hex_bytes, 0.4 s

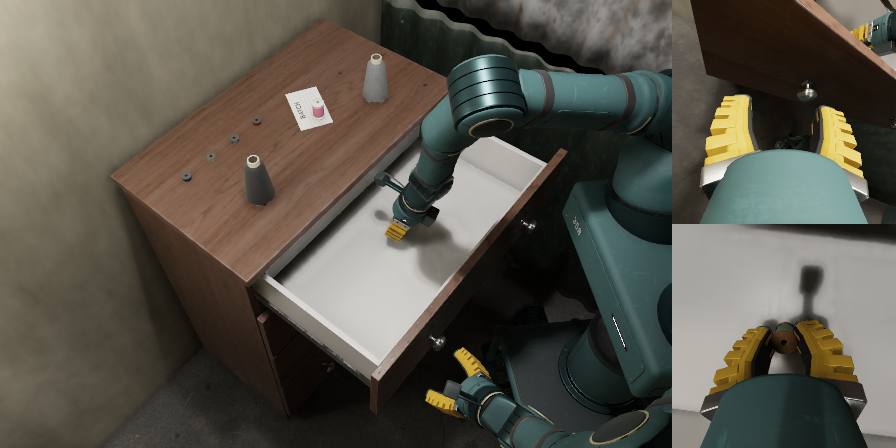R 98 1077 774, -28 95 13, 42 0 91, 23. L 164 1024 399, -45 57 69, 61 -37 70, 61. Camera 1119, -3 81 59, 100 4 0

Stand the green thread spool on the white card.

87D80167D800800800DAA8008008008008008004EF
